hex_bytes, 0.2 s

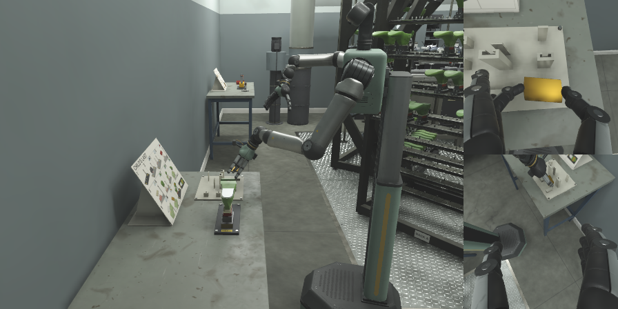R 266 442 2182, -31 78 -54, -87 -1 49, 126, tips 0 -75 145, 23 74 147, 0 74 147, -23 74 147. L 10 697 1850, -55 83 9, 17 1 99, 60, tips 0 43 145, 23 -88 141, 0 -34 146, -23 -83 143. Base. Camera 773, 0 32 95, 100 1 0

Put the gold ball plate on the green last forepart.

8008008008008008000008008008008008008008008008008008008008C45FF6A069A8BE9B4A4780080080080080080080080080080081B809800800800
